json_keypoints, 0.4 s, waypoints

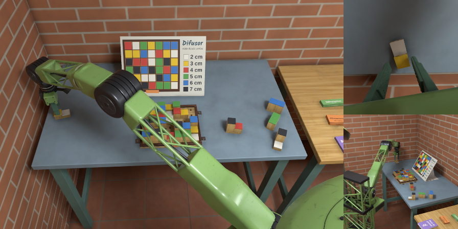R 1068 312 46, 0 0 -100, -93 38 0, 50. Base. Camera -2 470 1074, 52 -41 -75, -62 -79 1
{"arm": {"points": [1068.3, 311.7, 166.4, 1100.5, 298.8, 46.4, 1036.1, 325.2, 46.4]}, "base": [0.0, 0.0, 0.000]}

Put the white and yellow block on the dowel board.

{"arm": {"points": [1066.6, 313.7, 132.3, 1099.4, 301.0, 12.3, 1033.9, 327.1, 12.3]}, "base": [-0.1, -0.1, 0.000]}
